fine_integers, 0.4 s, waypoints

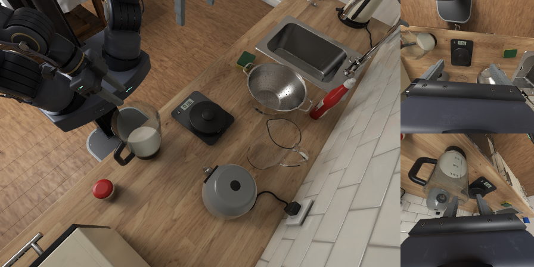R 333 -53 241, 43 32 -84, -70 71 -9, 44. L 389 207 400, 0 0 -100, 0 100 0, 110. Camera 702 -204 732, -22 38 -90, 77 63 8
33275,-5274,24092,-10053,23757,1826,4351,38900,20709,40036,-11,-31398,-3,11000

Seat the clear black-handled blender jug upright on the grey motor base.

35653,-3531,19544,-10212,23620,1850,4351,38806,20645,40075,-8,-31406,-2,11000
